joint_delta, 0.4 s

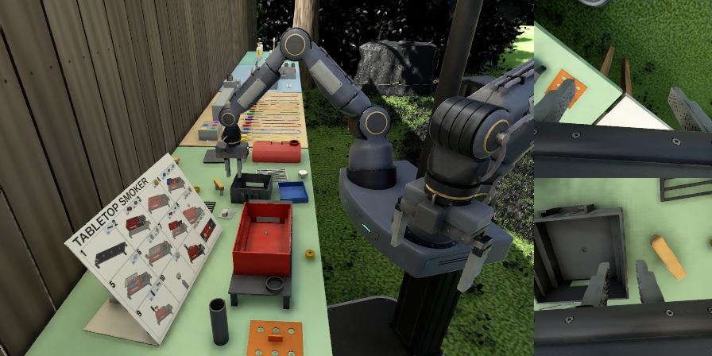R joints 7 41 -19 90 -8 45 95, 488 -367 91, -1 1 -100, 94 -35 -1, 30. L joints -2 -14 -23 114 -25 73 6, 272 389 299, 0 0 -100, -34 94 0, 110. Torso joints 575. Base. Camera 618 729 675, -20 -85 -48, -97 23 -1

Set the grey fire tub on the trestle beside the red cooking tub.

R504528497508500457504500 B500500500
